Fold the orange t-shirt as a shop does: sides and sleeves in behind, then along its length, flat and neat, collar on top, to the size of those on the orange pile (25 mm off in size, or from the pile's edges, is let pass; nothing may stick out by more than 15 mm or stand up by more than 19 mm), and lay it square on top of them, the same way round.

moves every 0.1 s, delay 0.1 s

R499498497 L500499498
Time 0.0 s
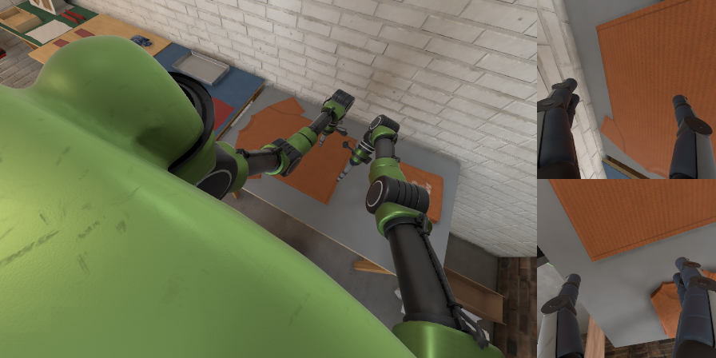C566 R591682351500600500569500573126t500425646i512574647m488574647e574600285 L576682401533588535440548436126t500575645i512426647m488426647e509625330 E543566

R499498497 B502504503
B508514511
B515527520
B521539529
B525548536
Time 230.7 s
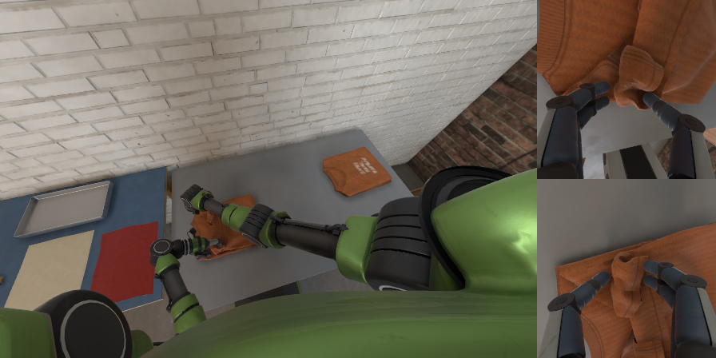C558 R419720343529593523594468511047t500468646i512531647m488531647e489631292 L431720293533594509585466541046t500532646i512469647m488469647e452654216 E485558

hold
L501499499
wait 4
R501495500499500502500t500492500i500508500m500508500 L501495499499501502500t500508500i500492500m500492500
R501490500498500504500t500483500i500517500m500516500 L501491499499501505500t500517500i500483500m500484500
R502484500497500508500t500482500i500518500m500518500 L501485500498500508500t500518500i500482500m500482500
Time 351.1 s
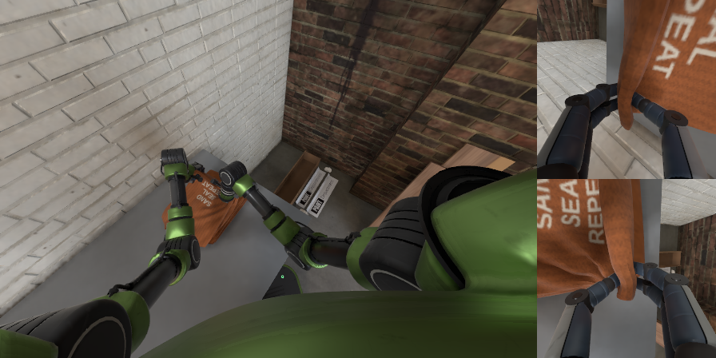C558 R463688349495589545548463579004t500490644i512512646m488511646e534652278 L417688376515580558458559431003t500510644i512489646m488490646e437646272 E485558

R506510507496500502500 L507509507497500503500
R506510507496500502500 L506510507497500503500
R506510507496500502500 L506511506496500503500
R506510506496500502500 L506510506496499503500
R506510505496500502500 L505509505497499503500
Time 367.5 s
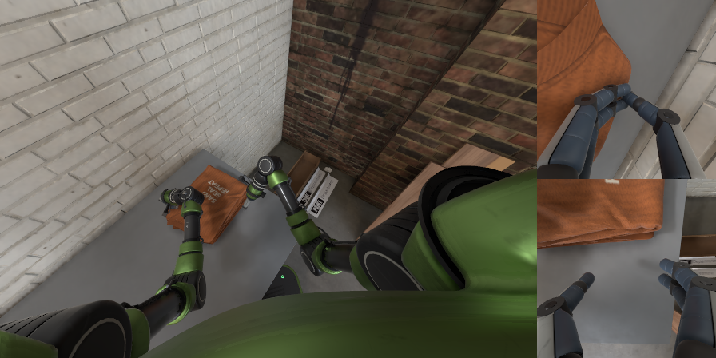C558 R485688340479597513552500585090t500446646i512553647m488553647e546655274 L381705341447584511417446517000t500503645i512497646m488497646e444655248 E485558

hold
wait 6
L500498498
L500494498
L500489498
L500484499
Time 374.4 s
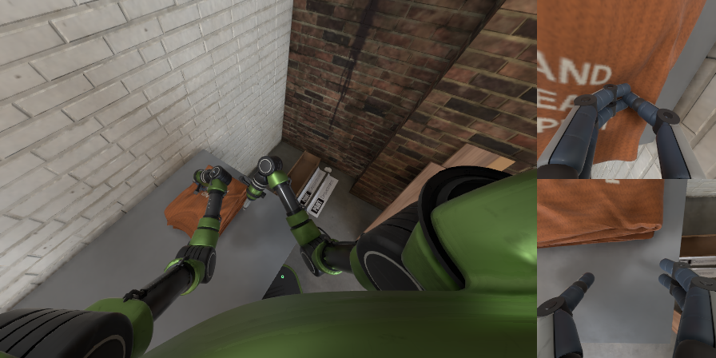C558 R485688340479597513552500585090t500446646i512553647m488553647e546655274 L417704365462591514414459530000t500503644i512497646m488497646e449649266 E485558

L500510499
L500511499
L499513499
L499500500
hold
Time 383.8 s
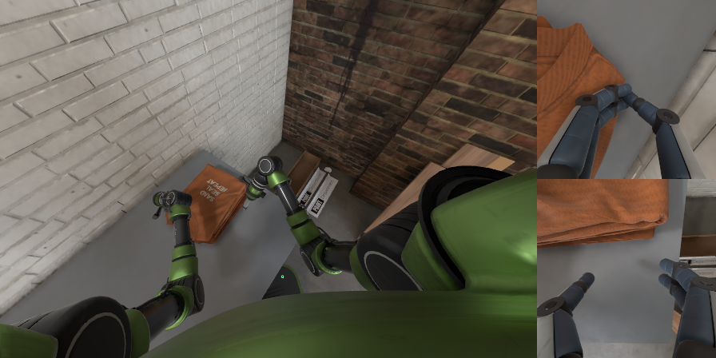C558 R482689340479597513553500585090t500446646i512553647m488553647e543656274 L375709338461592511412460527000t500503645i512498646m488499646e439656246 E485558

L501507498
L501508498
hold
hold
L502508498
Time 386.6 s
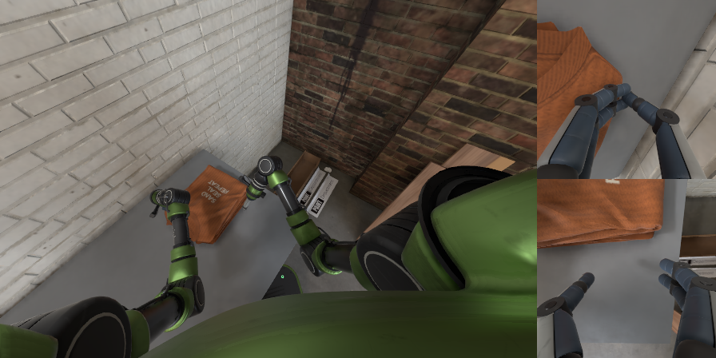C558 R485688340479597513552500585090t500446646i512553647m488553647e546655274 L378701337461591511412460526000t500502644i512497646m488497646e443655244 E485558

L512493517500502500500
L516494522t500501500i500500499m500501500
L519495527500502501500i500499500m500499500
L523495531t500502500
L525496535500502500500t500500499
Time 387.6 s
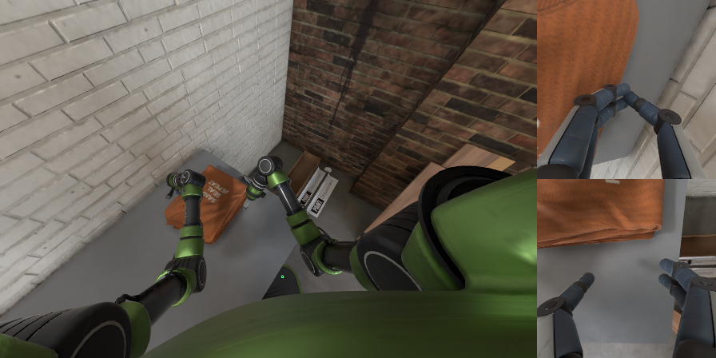C558 R485688340479597513552500585090t500446646i512553647m488553647e546655274 L392698357461591512414459529000t500504645i512496646m488497646e443651260 E485558

hold
L503499502
hold
hold
Lm500500499
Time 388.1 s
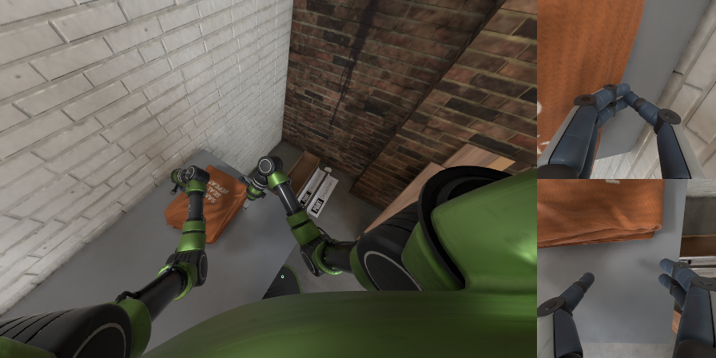C558 R485688340479597513552500585090t500446646i512553647m488553647e546655274 L394698361461591513414459530000t500504645i512496646m488497646e443650263 E485558

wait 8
L500499499
hold
hold
hold
Lt500500499
hold
Rt500503500i500497500m500497500
R499500499500501500500t500504500i500496500m500495500
R498500500499502501500t500504500i500496500 L500499499500501500500
R496501501498504501500t500505500i500496500m500495500
R494501501497506502500t500505500i500496500m500495500 L500499500
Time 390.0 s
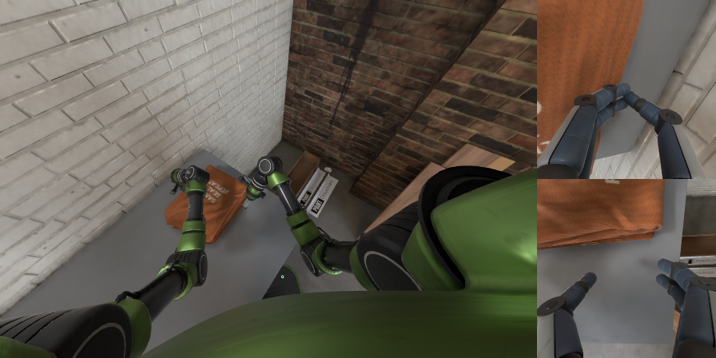C558 R484688340479597512553501585083t500449646i512550647m488549647e546655274 L394697361461591513414459530000t500504644i512497646m488496646e443650263 E485558

R492502502497507502500i500496500m500495500 L501499500
R491502502497508502500t500505500i500495500m500495500 L501499500501501500500
R490502503496509503500t500505500i500495500m500495500
R490502503496510503500t500505500i500495500m500495500
R489502503496510503500t500505500i500495500m500495500
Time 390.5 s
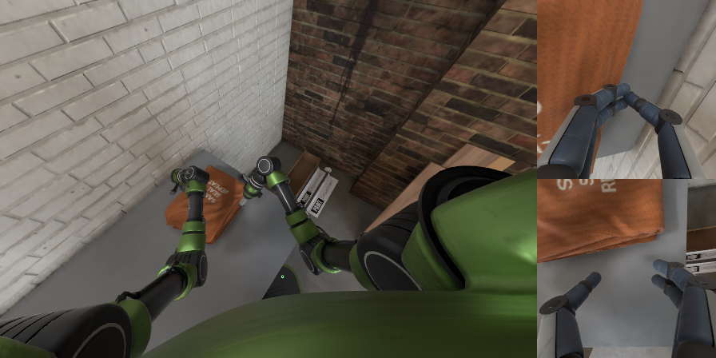C558 R481689341477597510561506579070t500456646i512543647m488542647e545654275 L394697361461591514414459531000t500504644i512497646m488496646e443650262 E485558

R489503503496510503500t500505500i500495500m500495500 L501499500500501500500
R489503503496510503500t500505500i500495500m500495500
R489503503496510503500t500505500i500495500m500495500 L501498500
R489502503496510503500t500505500i500495500m500495500
R490502503496510503500t500505500i500495500m500495500 L501498500500501500500
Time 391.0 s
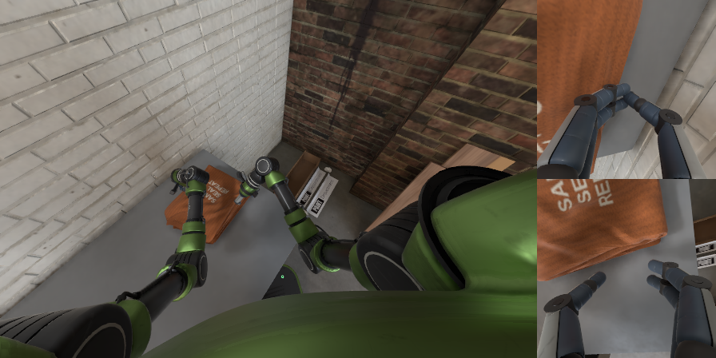C558 R477690343475597508571513569056t500463646i512537647m488535647e545654276 L395697361461591514414459531000t500504644i512497646m488496646e443651262 E485558

R490503503496510503500t500505500i500495500m500495500
R490503503496510503500t500505500i500495500m500495500
R489503503496510503500t500505500i500495500m500495500 L501499500500501500500
R489503502496509503500t500505500i500494500m500495500
R489503502496509503500t500506500i500494500m500495500
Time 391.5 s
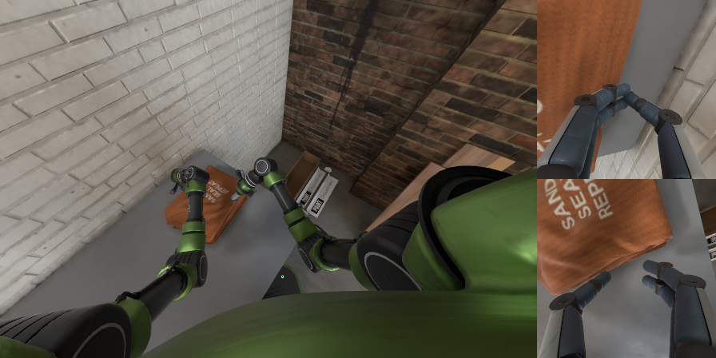C558 R472692344473596506579519558042t500470646i512530647m488528647e544654277 L395697362462591514415459532000t500504644i512497646m488496646e443651262 E485558

R490502503496510503500t500506500i500494500m500495500 L500499500500501500500
R490502503496510502500t500506500i500494500m500495500
R490503503496510503500t500506500i500494500m500495500 L501498500
R489503503496510503500t500506500i500494500m500495500 L501498500500501499500
R489503503496510503500t500506500i500494500m500495500
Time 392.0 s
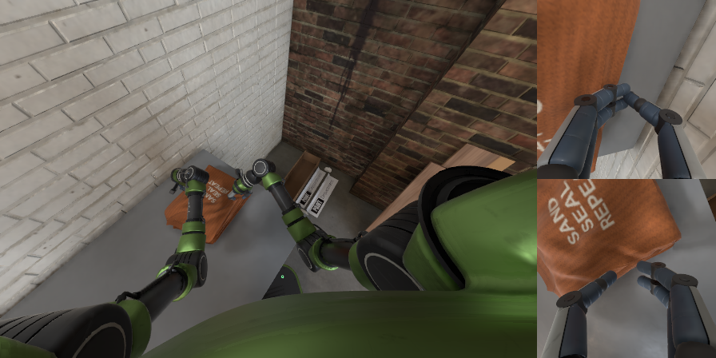C558 R468693345470595504585525546026t500479646i512521647m488522647e543654277 L395697362462591515415459533000t500504644i512497646m488496646e443651262 E485558

R489502503496510503500t500506500i500494500m500495500
R489502502496510503500t500506500i500494500m500495500 L501499499500501500500
R489502503496510503500t500506500i500494500m500495500
R490502503496510503500t500506500i500494500m500495500 L501499500
R490503503496510503500t500506500i500494500m500495500 L501498500501501500500
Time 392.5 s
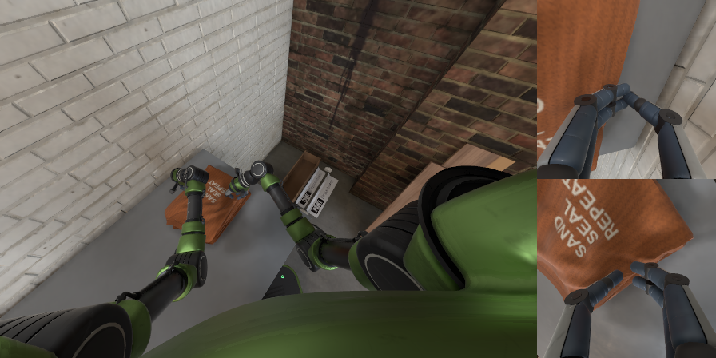C558 R463694347467594502589531533009t500488646i512513647m488515647e543654277 L395697362463592515415460534000t500504644i512497646m488496646e443651262 E485558

R490503503496510503500t500506500i500494500m500494500
R489503503496510503500t500505500i500494500m500494500
R489502503496510503500i500495500m500494500 L500499500500501500500
R489503502496510503500i500498499m500499499
R490503502496509503500t500504498i500496498m500497498 L501499500
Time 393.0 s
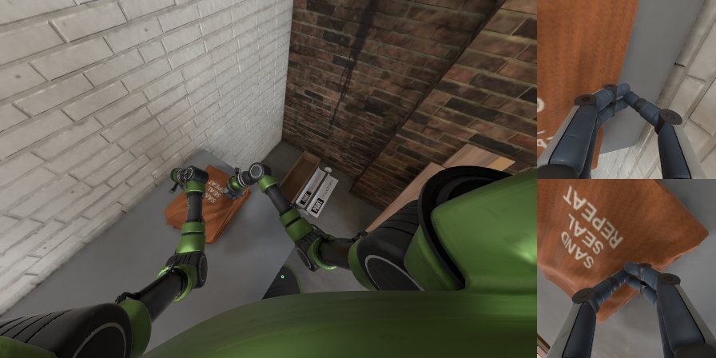C558 R459695348464593502592536518000t500494646i512506647m488507647e542654278 L395697362463591516416460535000t500504644i512497646m488496646e443651262 E485558

R490503502496509503500t500505498i500496498m500497499 L501498500500501500500
R490502503496510503500t500509496i500493497m500493498
R490502503496509502500t500503499i500497499m500498500
R491502502496509502500t500501499 L501499500
R493502501497507502500i500498500
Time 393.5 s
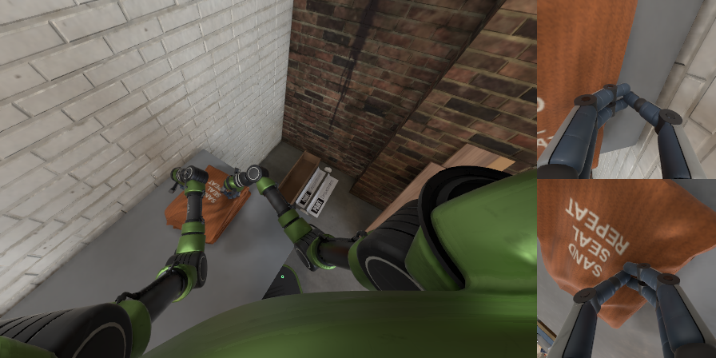C558 R455697349461592501592539505000t500497645i512505646m488505646e541653278 L395696363463592516416460536000t500504644i512497646m488496646e443651262 E485558

R495501501498505502500t500501499
R497501500499503501500t500502499i500498499 L501499499500501500500
hold
Ri500498499 L500499499
R500499499
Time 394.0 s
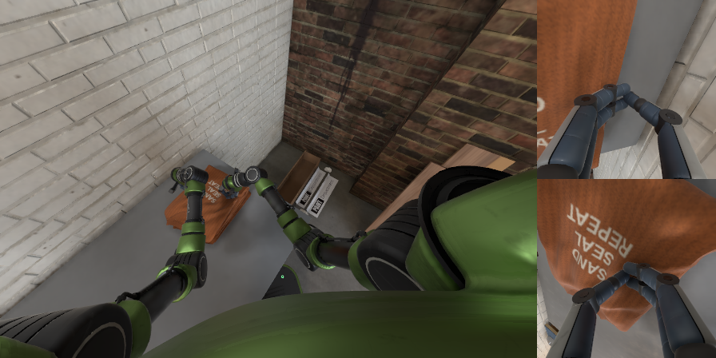C558 R453697350459591501591541498000t500496645i512504646m488505646e541653278 L395696363463592516416460537000t500504644i512497646m488496646e443651261 E485558

hold
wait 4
R501501499 L501499499
R501503499 L501500499
R501505499 L501501499
R501507499 L501502499
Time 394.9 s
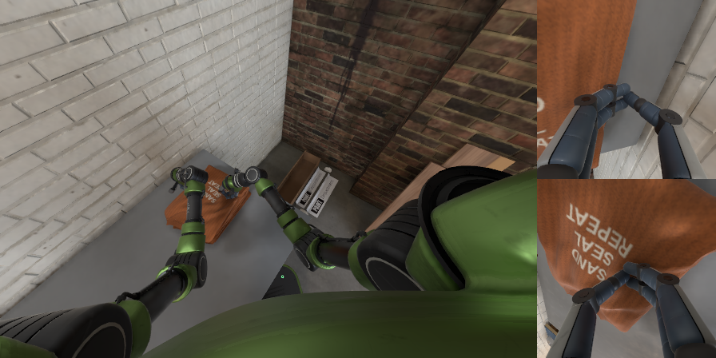C558 R453698350459591501591541498000t500496645i512504647m488505646e541653278 L395696363463592516416460537000t500504644i512497646m488496646e443651262 E485558

R500508499 L501503499500499501500
R500509499 L501504499
R500509499 L500505500
R501508499t500507497i500495498m500497498 L500505499
R502506498t500509496i500493497m500495497 L500506499
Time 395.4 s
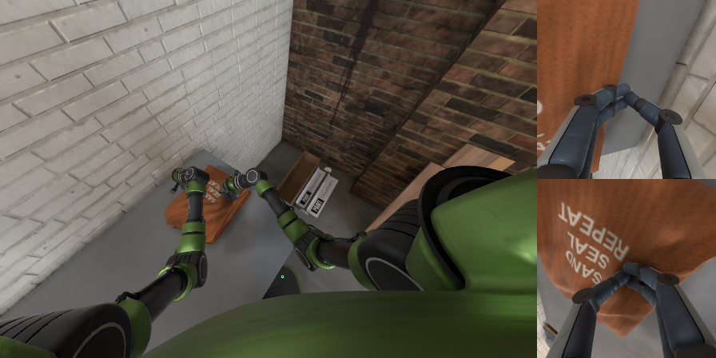C558 R453701350459591501591541498000t500496645i512504647m488505646e541653278 L395698363462591516416459536000t500504644i512497646m488496646e443651262 E485558

R503504497 L501507499
R505503496m500495498 L501508499
R506502495 L501507499t500496499i500501499m500502500
R506501495 L500506499t500493498i500504498m500504499
R505500495 L500504499t500492497i500505497m500505498
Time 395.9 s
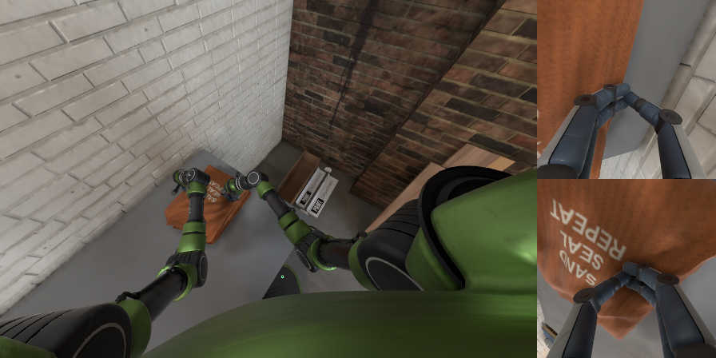C558 R454703349459591501591541498000t500497644i512504646m488504645e542654277 L395701363462591516416459536000t500504644i512497646m488497646e443651262 E485558

Li500505498
hold
R502500498 Lt500493498i500505498m500506498
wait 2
Lt500493497
hold
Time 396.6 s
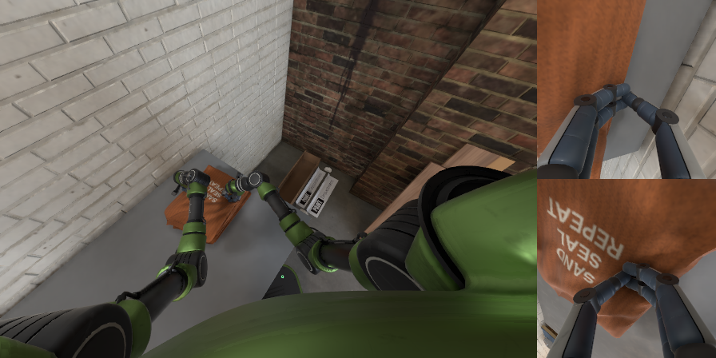C558 R455703348459591501591541498000t500497644i512504646m488504645e543654276 L395702363462591516416459536000t500502645i512496646m488497646e443651262 E485558

hold
R500501499 L501502500
R500503499 L501505500
R500504499 L501507500
R501504499 L501508499
R501503499 L500508499
R501504499 L500509499
